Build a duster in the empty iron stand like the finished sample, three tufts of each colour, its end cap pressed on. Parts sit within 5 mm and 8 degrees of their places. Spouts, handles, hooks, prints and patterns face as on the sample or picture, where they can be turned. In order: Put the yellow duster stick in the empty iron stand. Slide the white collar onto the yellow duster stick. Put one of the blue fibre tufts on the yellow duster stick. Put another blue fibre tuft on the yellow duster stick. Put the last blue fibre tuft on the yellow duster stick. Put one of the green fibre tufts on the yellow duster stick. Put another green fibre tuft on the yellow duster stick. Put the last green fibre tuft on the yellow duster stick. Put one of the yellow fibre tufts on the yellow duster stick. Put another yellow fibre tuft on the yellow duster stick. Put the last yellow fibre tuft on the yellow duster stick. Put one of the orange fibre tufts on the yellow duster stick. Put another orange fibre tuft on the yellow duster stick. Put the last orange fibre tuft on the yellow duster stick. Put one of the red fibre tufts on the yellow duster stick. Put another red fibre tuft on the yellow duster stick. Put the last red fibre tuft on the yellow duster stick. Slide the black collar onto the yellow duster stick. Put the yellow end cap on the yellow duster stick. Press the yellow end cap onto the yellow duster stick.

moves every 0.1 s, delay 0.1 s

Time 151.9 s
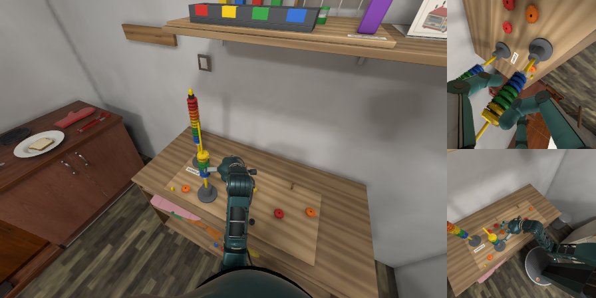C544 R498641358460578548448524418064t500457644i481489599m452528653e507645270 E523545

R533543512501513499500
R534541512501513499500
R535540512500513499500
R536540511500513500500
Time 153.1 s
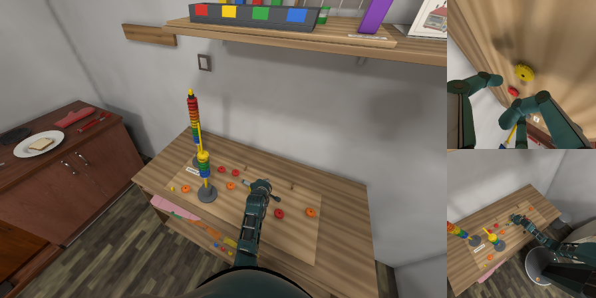C544 R541690372489578562414524455064t500457644i481489599m452528653e512646265 E523545

R502511501
hold
hold
hold
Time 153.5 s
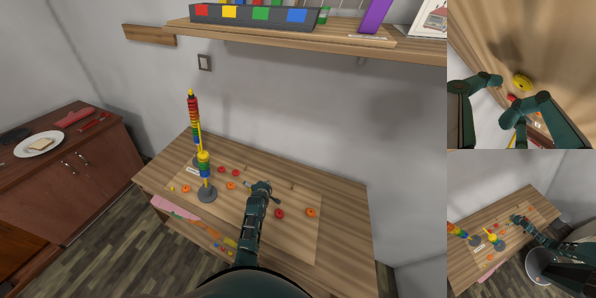C544 R543694373490578562414524456064t500457644i481489599m452528653e513646267 E523545

R500509500
R500518500
R500521500
R500518500
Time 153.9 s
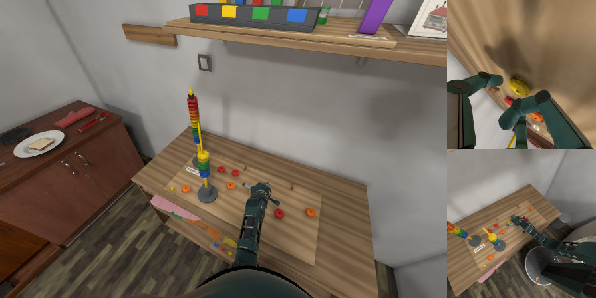C544 R543699373490578562414524456064t500457644i481489599m452528653e513645268 E523545

R500511500
R500504499
R500500500
hold
R500500500t500507499m508495500
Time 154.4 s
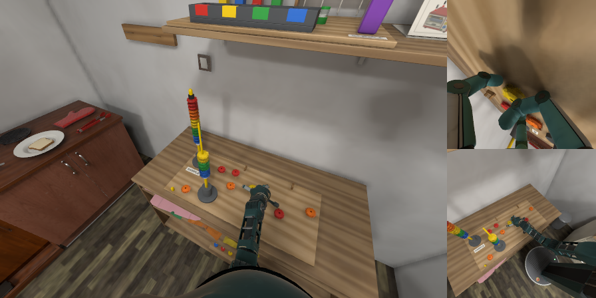C544 R543703373490578562414524456064t500457644i481489599m452528653e513645269 E523545

Rt500511499
Rt500511499m508495500
Rt500508498m507496500
Rt500505498m507496500
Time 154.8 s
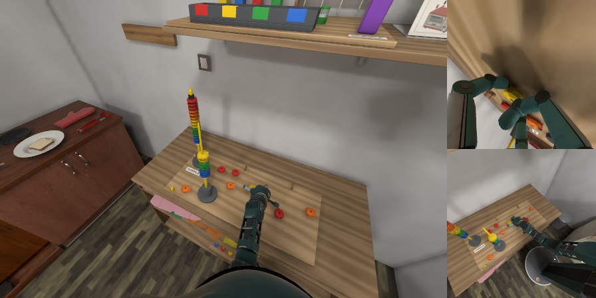C544 R543702373490578562414524456051t500467643i481489599m460523653e513645269 E523545

Rt500504499m507496500
Rt500504498m507496499
Rt500504498
hold
